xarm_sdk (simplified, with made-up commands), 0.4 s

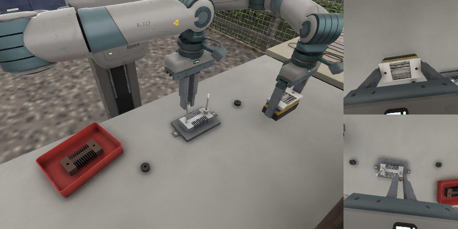R 578 10 122, 0 -1 -100, -1 -100 1, 16. L 726 301 67, 0 0 -100, -2 -100 0, 110. Base. Camera 927 -278 512, -60 39 -70, 56 83 -1
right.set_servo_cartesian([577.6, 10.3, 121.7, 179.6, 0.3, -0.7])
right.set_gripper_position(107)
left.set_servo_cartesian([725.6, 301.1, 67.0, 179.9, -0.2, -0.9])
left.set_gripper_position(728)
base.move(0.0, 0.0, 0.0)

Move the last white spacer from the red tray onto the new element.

right.set_servo_cartesian([577.5, 10.5, 116.0, 179.6, 0.3, -0.7])
right.set_gripper_position(60)
left.set_servo_cartesian([725.6, 300.9, 67.8, 180.0, -0.2, -0.9])
left.set_gripper_position(661)
